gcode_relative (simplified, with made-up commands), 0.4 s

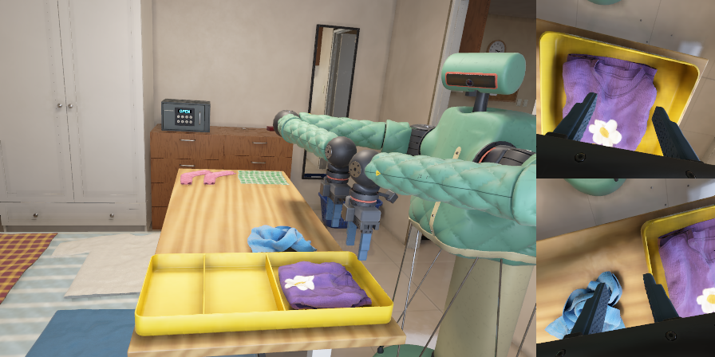R 538 93 136, 0 0 -100, -1 100 0, 44. L 538 282 138, 0 0 -100, 0 100 0, 70. Base. Camera 910 1073 546, -16 -95 -28, -99 15 7

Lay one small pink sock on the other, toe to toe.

T1 G91 G1 X-0.3 Y-0.3 Z0.2
T2 G91 G1 X-0.3 Y-0.3 Z0.2
M100 (base) 7.6 -85.0 0.0
